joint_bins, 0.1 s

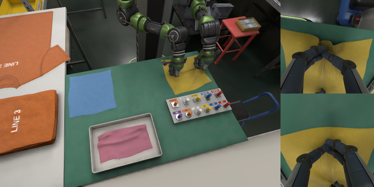R joints -34 -5 109 -22 -71 -146, 434 -24 17, -1 0 -100, -100 -2 1, 0, tips 0 -2 145, 12 4 147, -12 3 147. L joints -16 -14 117 -12 -65 -161, 429 146 16, -1 0 -100, 100 4 -1, 0, tips 0 -4 141, 12 -9 145, -12 -17 144. Torso joints 630. Base. Camera 865 -331 707, -45 11 -89, 23 97 0

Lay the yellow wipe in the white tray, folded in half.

128 128 129 128 127 128 0 128 128 128 128 128 128 128 128 128 128 128 128 128 127 128 0 128 128 128 128 128 128 128 128 128 128 128 128 128
